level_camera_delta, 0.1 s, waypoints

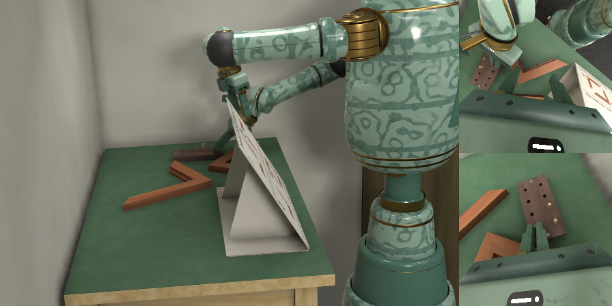R -73 726 2143, -71 71 2, 3 0 100, 6. L 7 579 2033, 20 97 10, 43 0 -90, 60. Base. Camera 765, -2 33 94, 100 5 0

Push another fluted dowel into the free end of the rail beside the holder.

R500485500499500500494 L500500501
